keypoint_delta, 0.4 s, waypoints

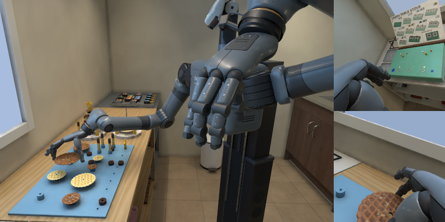R -429 496 871, -11 91 -39, -98 -16 -10, 96, tips 19 -16 121, 32 130 106, 6 105 126, -20 130 104. L 83 120 324, 0 100 0, 73 0 69, 96, tips 17 13 122, 29 -106 123, 6 -107 125, -18 -107 121. Base. Camera 596, 0 30 95, 100 -1 0

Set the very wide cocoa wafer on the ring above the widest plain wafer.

R532476592498500496497501505t500505502i500499500m500493501r500499501 L500500501501499499501499499 B500500500
